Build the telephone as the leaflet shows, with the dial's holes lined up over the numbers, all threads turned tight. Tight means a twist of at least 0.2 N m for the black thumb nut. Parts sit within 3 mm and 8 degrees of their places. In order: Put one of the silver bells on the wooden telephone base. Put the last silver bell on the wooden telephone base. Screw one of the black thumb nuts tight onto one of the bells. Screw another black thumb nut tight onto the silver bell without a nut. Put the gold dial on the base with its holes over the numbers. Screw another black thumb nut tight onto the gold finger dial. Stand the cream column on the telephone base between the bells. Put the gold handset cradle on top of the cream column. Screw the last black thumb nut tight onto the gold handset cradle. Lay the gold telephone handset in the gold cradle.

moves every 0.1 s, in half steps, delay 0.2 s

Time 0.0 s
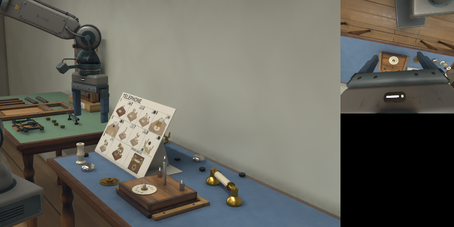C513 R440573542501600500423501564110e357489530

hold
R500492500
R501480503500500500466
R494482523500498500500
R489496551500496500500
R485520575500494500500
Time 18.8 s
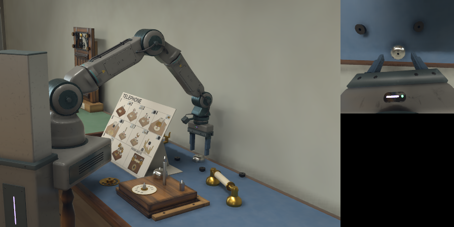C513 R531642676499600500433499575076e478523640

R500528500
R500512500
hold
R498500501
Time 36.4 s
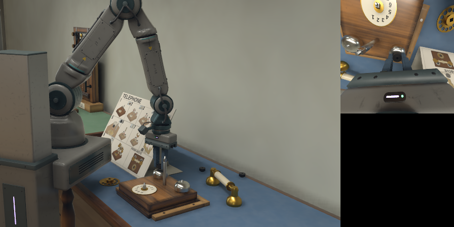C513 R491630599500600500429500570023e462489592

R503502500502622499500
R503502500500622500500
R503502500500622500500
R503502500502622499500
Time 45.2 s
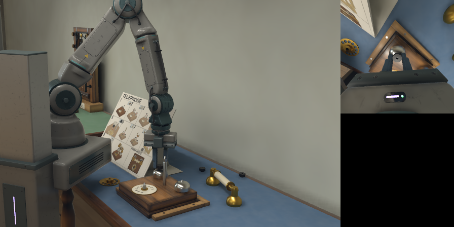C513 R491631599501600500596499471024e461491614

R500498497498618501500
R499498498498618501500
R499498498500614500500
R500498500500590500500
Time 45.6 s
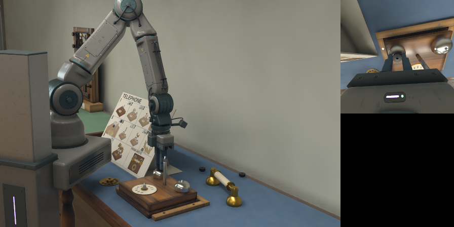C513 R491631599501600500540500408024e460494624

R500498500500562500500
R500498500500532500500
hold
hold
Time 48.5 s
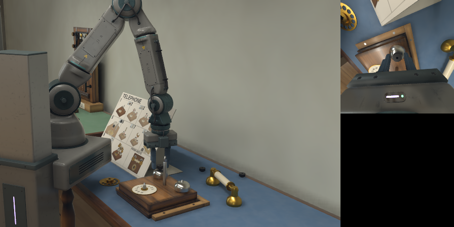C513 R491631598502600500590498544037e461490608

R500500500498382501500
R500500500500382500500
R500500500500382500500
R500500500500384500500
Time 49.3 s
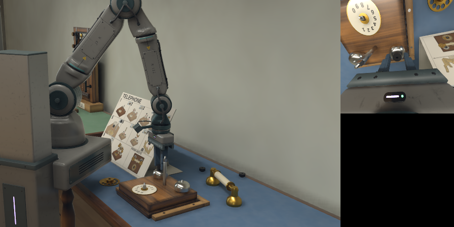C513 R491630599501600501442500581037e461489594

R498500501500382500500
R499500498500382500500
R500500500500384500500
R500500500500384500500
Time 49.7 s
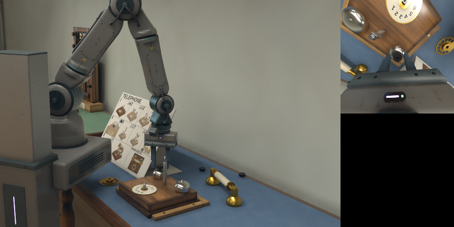C513 R491630599501600500400501508037e462490587

R500500500500382500500
R500500500500382500500
R500500500500382500500e500512448
R500498500500398500500
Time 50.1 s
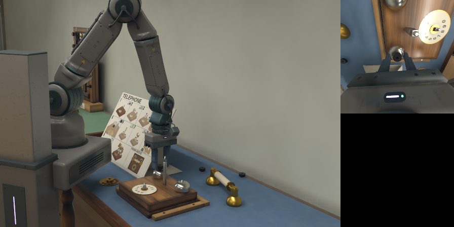C513 R491630599501600500429500429037e462491579

R499500498500424500500
R500500500500454500476
hold
hold
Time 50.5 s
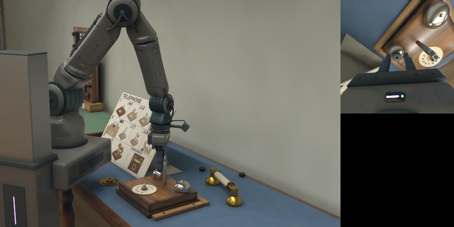C513 R491630598501600500494500400037e462493570

hold
R500500500500516500500
R500500500500544500500
R500500500500574500500
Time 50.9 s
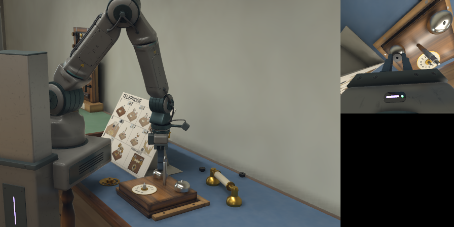C513 R491630599501600500503500400025e462494570

R500500500500600500500
R500500500502614499500
R498500501502618499500
R498500501500618500500
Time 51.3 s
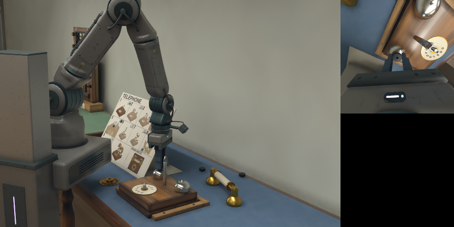C513 R491630598501600500455500411025e462492575

R498500501500618500500
R498500501500618500500
R501500502500618500500
R501500502500616500500
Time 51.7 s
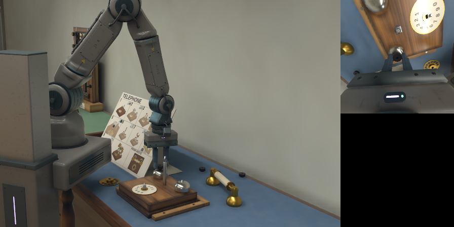C513 R491630598500600500403501476025e462490584

R501500502500616500500
R501500502500618500500
R501500502500618500500
R501500502500618500500
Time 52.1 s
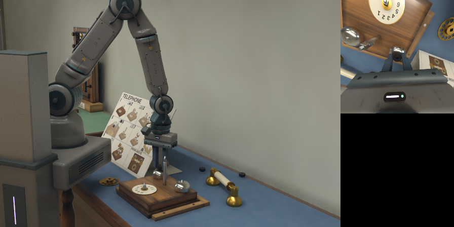C513 R491630598500600501419500558025e461489591

R501500502500618500500
R503500500500618500500
R502500499500618500500
R502500499500618500500
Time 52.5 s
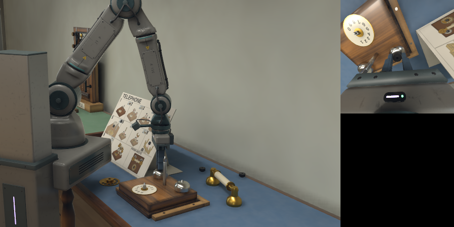C513 R491630599501600501492499600025e461489598

R502500499500618500500
R502500499500618500500
R502500499500618500500
R502500499500618500500
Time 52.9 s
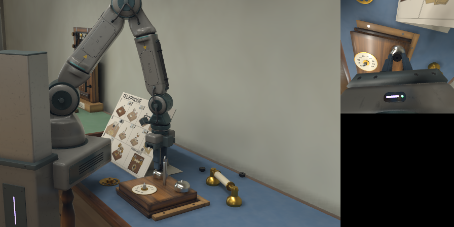C513 R491630599501600501571499571025e461490605

R502500499500618500500
R502500499500618500500e499508540
R502500499500618500500
R500500497500618500500
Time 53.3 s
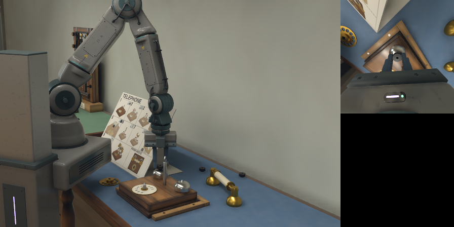C513 R491631599501600500600499492025e460491614

R500500497500618500500
R500500497500618500500
R500500500500616500500
R500500500500602500500
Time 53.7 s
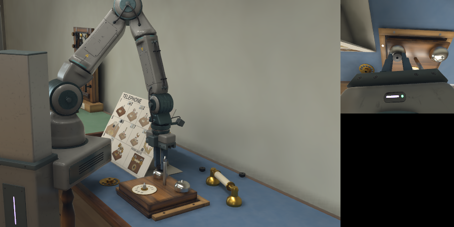C513 R491631599501600500558500419025e460494623

R500500500500576500500
R500500500500546500500
R500500500500520500500
hold
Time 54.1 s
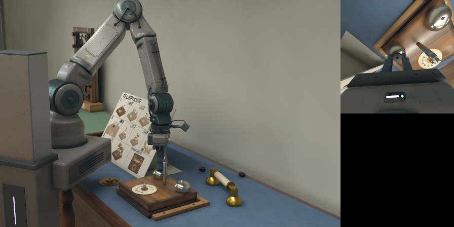C513 R491631598501600500489500401025e459497632

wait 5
R500502500
hold
hold
R500502500500500500512
hold
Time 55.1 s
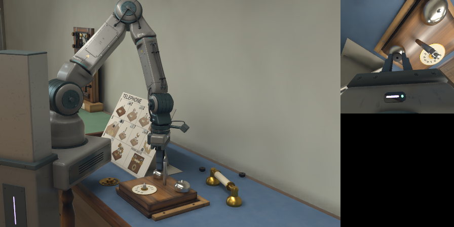C513 R491631598500600500481500402025e459498633

hold
hold
R500498500500484500500
R500498500500456500500
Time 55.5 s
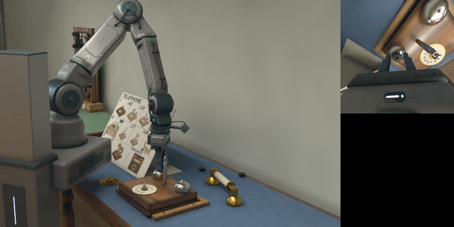C513 R491631598500600500481500402037e460498633

R500500500500426500500
R499500498500402500500
R500500500500388500500e503480449
R500500500500382500500
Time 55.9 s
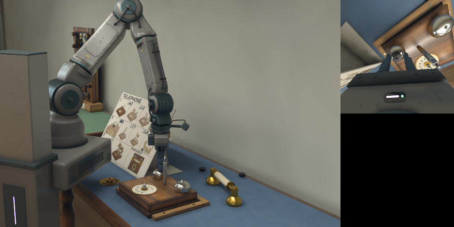C513 R491631598501600500519500402037e460496630

R500500500500380500500
R500500500500380500500
R500500500500382500500
R500500500500382500500
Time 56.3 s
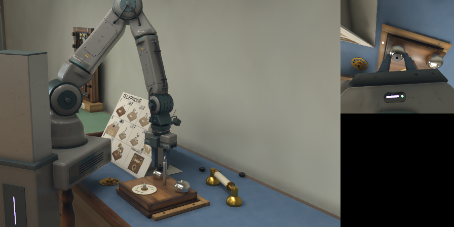C513 R491631598501600500587499451037e460493619

R500498500500382500500
R500500500500382500500
R500500500500382500500
R500500500500382500500
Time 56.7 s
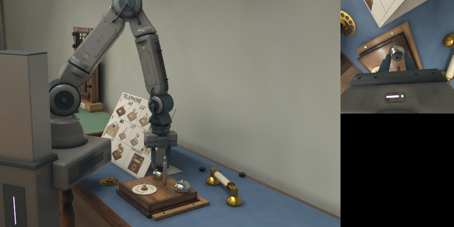C513 R491631598501600500594499535037e461490610

R500500500500382500500
R498500501500384500500
R500500500500384500500
R500500500500382500500
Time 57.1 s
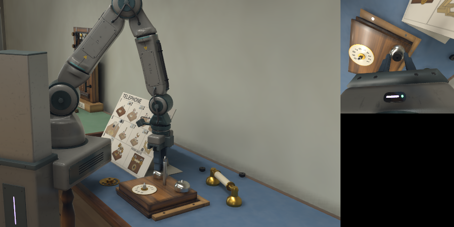C513 R491631598501600501534499594037e461490602

R500500500500382500500
R500500500499382498500
R498500501499382498500
R498500501500382500500
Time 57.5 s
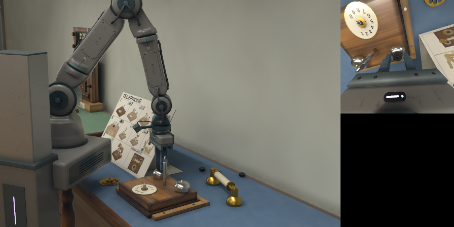C513 R491631599501600501451499587037e462489596

R500500500498384501500
R500500497500384500500
R500500500500382500500e502504454
R499500498500382500500
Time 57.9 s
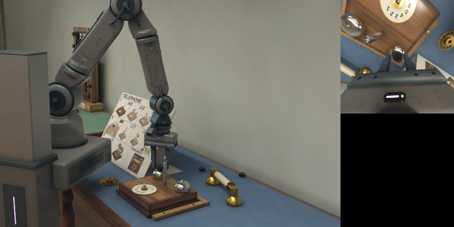C513 R491631599501600500402501519037e462490589

R500500500500382500500
R498500501500382500500
R500498500500382500500
R500500500500382500500
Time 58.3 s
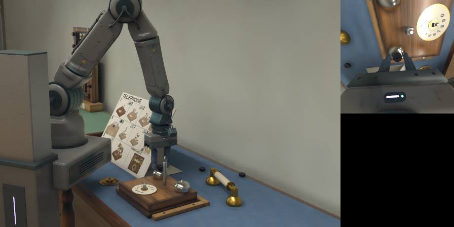C513 R491631599500600500422501437037e462491580

R500500500500398500500
R500500500500426500500
R500500500500456500477
R500500500500480500500
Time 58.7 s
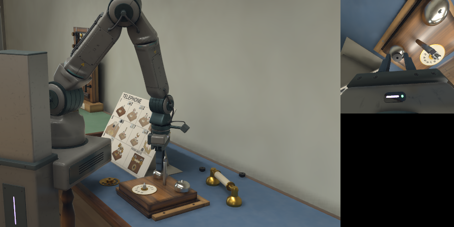C513 R491631599501600500489500401037e463493572

hold
hold
R500500500502516499500
R500500500502544499500
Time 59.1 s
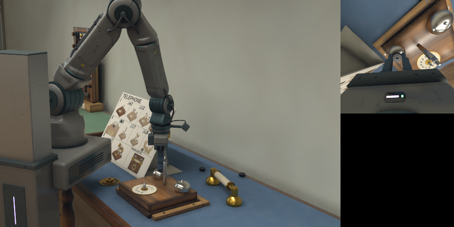C513 R491631599501600500503500400024e463494570

R500500500500574500500
R500500500500598500500
R500500500500610500500
R500500500500612500500
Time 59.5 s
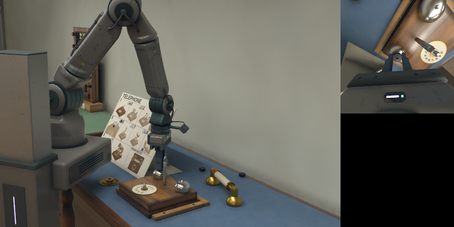C513 R491631599501600500465500406024e463493573

R500500500500614500500
R500500500500614500500
R500500500500614500500
R501500502500612500500
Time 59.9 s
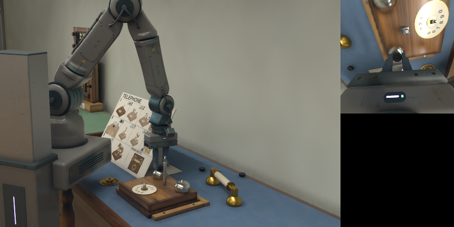C513 R491631598501600500407501462024e462491582

R501500502500612500500
R501500502500614500500
R501500502500614500500
R501500502500614500500
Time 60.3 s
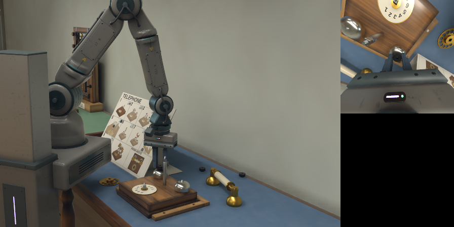C513 R491631598501600501410501543024e462490589

R501500502500612500500
R503500500502612499500
R503500500502614499500
R503500500502614499500
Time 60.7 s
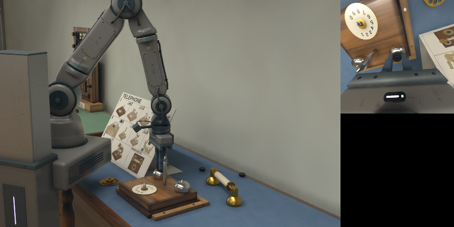C513 R491631598501600500471500596024e462489596

R502500499500614500500
R502500499500614500500
R502500499502614499500
R502500499502612499500
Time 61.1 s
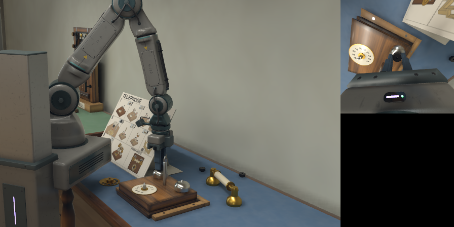C513 R491631599501600500552499586024e461490603

R502500499500612500500
R502500499500614500500
R502500499500614500500
R502500499500614500500e498508538
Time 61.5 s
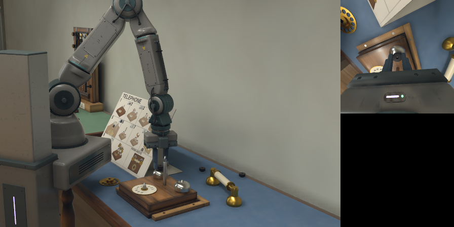C513 R491631599501600500598499520024e461490610

R502500499500614500500
R502500499500614500500
R502500499500614500500
R502500499500614500500
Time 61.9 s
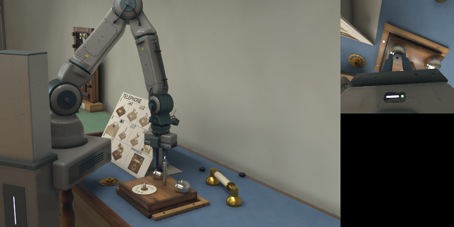C513 R491631599501600500581499441024e461492618

R502500499500602500500
R499500498498578501500
R499500498498548501500
R500500500499522498500
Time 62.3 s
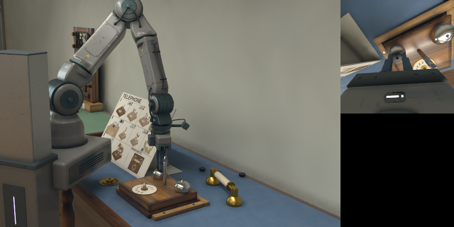C513 R491631599500600500519500402025e460496628

hold
hold
R500500500500526500500
R500500500500548500500
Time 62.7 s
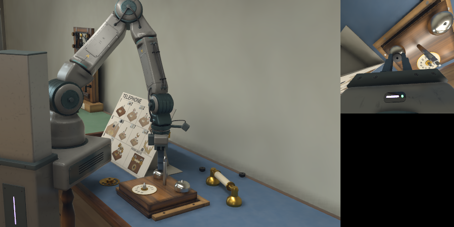C513 R491631598501600500504500400023e460497630

R500500500500540500500
hold
hold
R498500501500504500516
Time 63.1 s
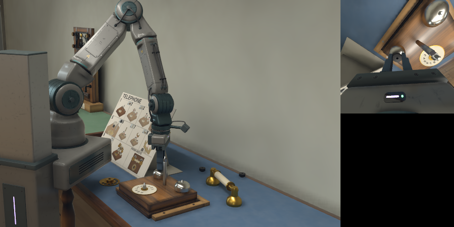C513 R491631598501600500483500401024e460498633

hold
hold
hold
hold
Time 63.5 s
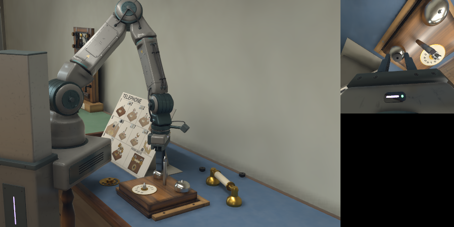C513 R491631599501600500481500402040e460498633

hold
R500488500
R503472500500496500506
R511454505500474503500
R524448510501448504500
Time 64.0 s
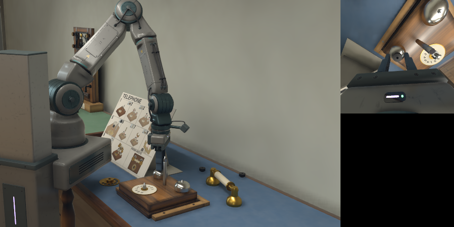C513 R491630599501600500481500402040e459498633

R548466520499428506500
R567490526499416506500
R575506530499412506500
R574512529498412504500
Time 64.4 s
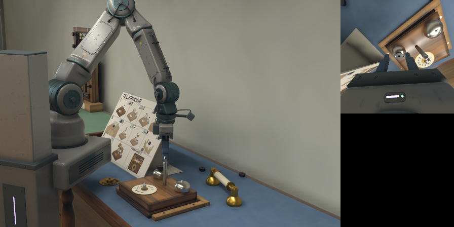C513 R496621601498600499514500401046e454494633

R570512527498412504500
R567510526498412504500
R566510524497412502500
R563510524496412501500
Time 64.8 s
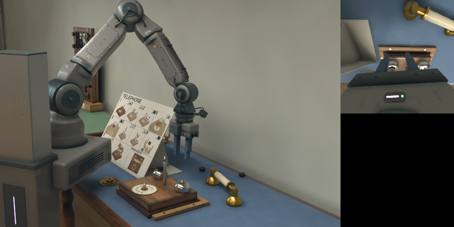C513 R512623607496600496571500430046e461500634

R563510524496414501500
R563508524496414501500
R563510524494412499500
R563510524494412499500
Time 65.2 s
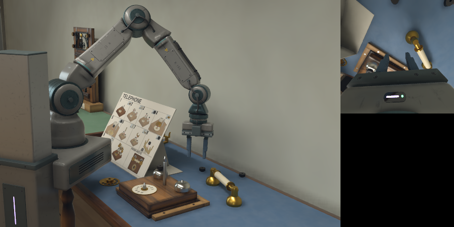C513 R526625612499600491599500487046e467504633

R563510524496412498500
R564510526498412497500
R567510526498412497500
R568510528498412497500
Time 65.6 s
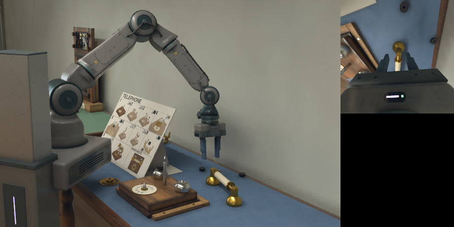C513 R539627618506599488587500549046e472508631

R571512531498412494500
R573510531498412494500
R576514532499412496500
R577520534501412494500
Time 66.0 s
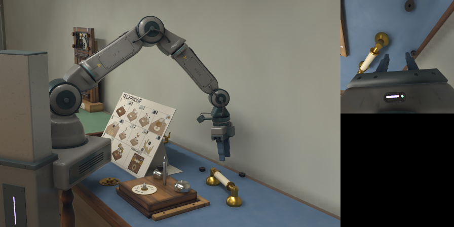C513 R554629624516599494540500592046e479513624

R562538529502420496500
R542552522502430496500
R521550512502456496500
R506536505500482497500
